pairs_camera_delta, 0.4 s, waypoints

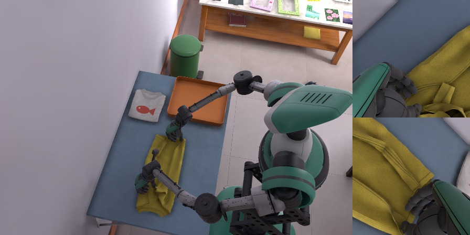R 7 116 1975, 33 62 72, -92 4 38, 18, tips 15 30 124, 21 63 125, 4 63 125, -13 64 122, -27 65 109. L -127 332 1805, 37 60 71, 91 -7 -42, 18, tips 15 -30 125, 21 -63 125, 4 -64 125, -12 -64 122, -28 -66 109. Base. Camera 1705, 4 -58 -81

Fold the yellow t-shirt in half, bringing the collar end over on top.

R: position x=-6 y=+0 z=-11 rotation rx=+0.3 ry=-3.4 rz=-0.8 grip=+1 thumb thumb_x=+0 thumb_y=-1 thumb_z=+0 index index_x=+0 index_y=+1 index_z=+1 middle middle_x=+0 middle_y=+0 middle_z=+0 ring ring_x=+0 ring_y=+0 ring_z=+0 little little_x=+0 little_y=+0 little_z=+0 | L: position x=+16 y=-6 z=-17 rotation rx=-0.2 ry=-0.4 rz=+0.3 grip=-1 thumb thumb_x=+0 thumb_y=+0 thumb_z=+0 index index_x=+0 index_y=+0 index_z=+0 middle middle_x=+0 middle_y=+0 middle_z=-1 ring ring_x=+0 ring_y=+0 ring_z=+0 little little_x=+0 little_y=+0 little_z=+0 | base forward=+0 left=+0 turn_left=+0.0
